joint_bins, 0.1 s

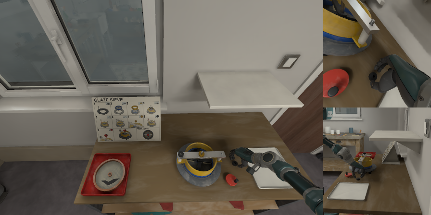R joints 8 57 -32 64 102 -30 -57, 456 -450 32, 0 -1 -100, 93 38 -1, 34, tips 15 22 124, 24 71 125, 7 71 125, -10 40 66, -22 39 60. Torso joints 856. Base. Camera 133 -10 820, 71 -3 -71, -4 -100 0

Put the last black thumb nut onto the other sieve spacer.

128 126 129 125 129 127 125 71 128 129 128 128 128 128 128 127 128 128 128 128 128 128 128 128 128 128 128
